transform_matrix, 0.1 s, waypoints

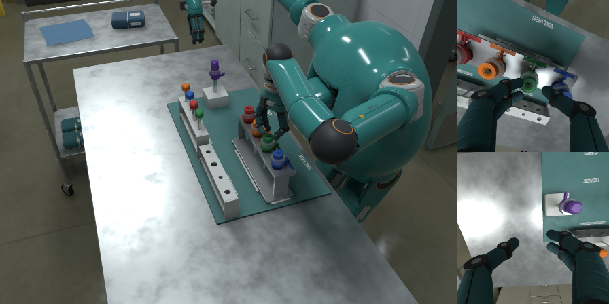R 409 -446 242, 0 0 -100, 0 100 0, 44, tips 0 -31 145, 12 30 147, -12 31 147. L 331 91 185, 2 0 -100, -33 94 0, 28, tips 0 23 145, 12 -22 146, -12 -22 146. Base. Camera 743 970 945, -23 -72 -65, -95 31 0
right matrix: -1.000 -0.005 0.003 0.409 -0.005 1.000 0.000 -0.446 -0.003 0.000 -1.000 0.242; gripper: 0.044; thumb: 0.000 -0.031 0.145; index: 0.012 0.030 0.147; middle: -0.012 0.031 0.147
left matrix: -0.944 -0.328 0.016 0.331 -0.328 0.945 0.001 0.091 -0.016 -0.004 -1.000 0.185; gripper: 0.028; thumb: 0.000 0.023 0.145; index: 0.012 -0.022 0.146; middle: -0.012 -0.022 0.146
base: 0.000 0.000 0.000

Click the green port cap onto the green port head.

right matrix: -1.000 -0.016 0.005 0.409 -0.015 1.000 0.002 -0.446 -0.005 0.002 -1.000 0.242; gripper: 0.045; thumb: 0.000 -0.032 0.145; index: 0.012 0.031 0.147
left matrix: -0.944 -0.329 0.014 0.325 -0.329 0.944 0.001 0.105 -0.014 -0.003 -1.000 0.173; gripper: 0.030; thumb: 0.000 0.025 0.145; index: 0.012 -0.023 0.146
base: 0.001 -0.001 0.000
